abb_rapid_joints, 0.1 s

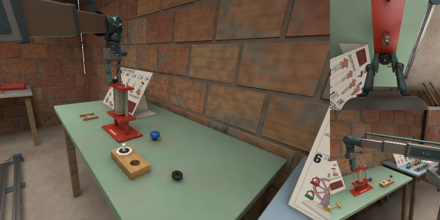R joints 12 98 146 146 0 -98 124, 778 -155 245, 0 0 -100, -69 72 0, 30. Torso joints 639. Base. Camera 1 -374 353, 95 -3 -30, -2 -100 5
MoveAbsJ [12.0,98.0,145.7,145.7,-0.1,-97.9,124.1], vmax, fine, tool0;
g_MoveTo 29.7;
Set_torso [638.7];
Set_base [0.0,0.0,0.0];

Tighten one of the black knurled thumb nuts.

MoveAbsJ [11.9,98.0,145.3,145.3,-0.1,-97.9,125.1], vmax, fine, tool0;
g_MoveTo 53.8;
Set_base [0.2,0.2,0.0];
